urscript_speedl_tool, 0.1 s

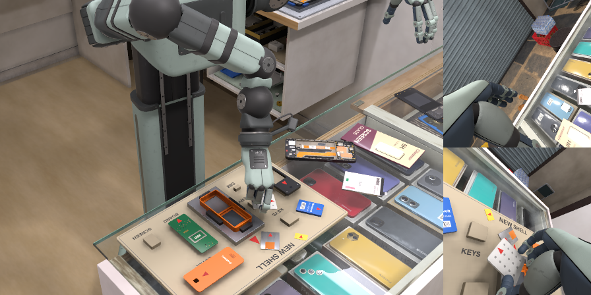R 76 766 827, -9 100 2, 13 3 -99, 24, tips 13 14 91, 14 64 92, 5 38 53, -8 36 47. L 373 501 1060, 0 100 0, -50 0 87, 81, tips 13 10 103, 18 -89 104, 3 -89 105, -11 -90 102. Base. Camera 818, 0 61 80, 100 0 0

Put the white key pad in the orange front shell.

speedl(in_tool([-0.164, -0.041, 0.016, 0.14, -0.14, 1.22]), a=5) # right
rq_move(226) # right
set_thumb([0.000, 0.000, 0.000]) # right
set_index([0.000, 0.000, 0.000]) # right
set_middle([0.000, 0.000, 0.000]) # right
set_ring([0.000, 0.000, 0.000]) # right
speedl(in_tool([0.000, 0.000, 0.000, 0.00, 0.00, 0.00]), a=5) # left
rq_move(0) # left
set_thumb([0.000, 0.000, 0.000]) # left
set_index([0.000, 0.000, 0.000]) # left
set_middle([0.000, 0.000, 0.000]) # left
set_ring([0.000, 0.000, 0.000]) # left
set_base([0.000, 0.000, 0.00])
